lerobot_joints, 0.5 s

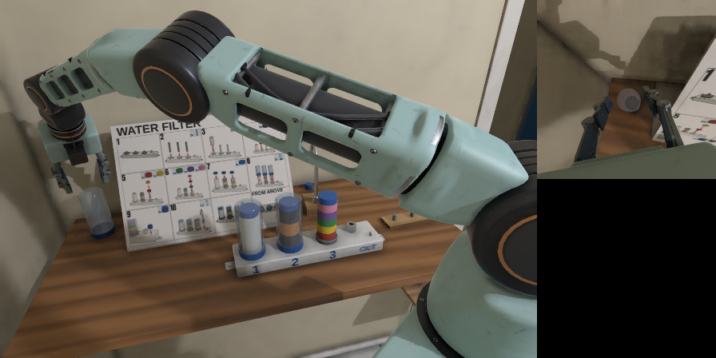R joints -27 66 -26 42 10 46 26, 825 196 1017, 52 -8 -85, -16 -99 0, 68. Torso joints 413. Base. Camera 0 336 1367, 67 -58 -47, -68 -74 -5
{"j1.pos": -27.5, "j2.pos": 65.7, "j3.pos": -25.7, "j4.pos": 41.7, "j5.pos": 10.2, "j6.pos": 46.4, "j7.pos": 26.4, "grip.pos": 49, "t1.pos": 413.3, "forward.pos": 0.0, "left.pos": 0.0, "turn_left.pos": 0.0}

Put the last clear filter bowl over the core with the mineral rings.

{"j1.pos": -27.5, "j2.pos": 68.6, "j3.pos": -25.2, "j4.pos": 43.1, "j5.pos": 10.2, "j6.pos": 42.4, "j7.pos": 26.9, "grip.pos": 49, "t1.pos": 413.3, "forward.pos": -0.1, "left.pos": -0.1, "turn_left.pos": 0.0}
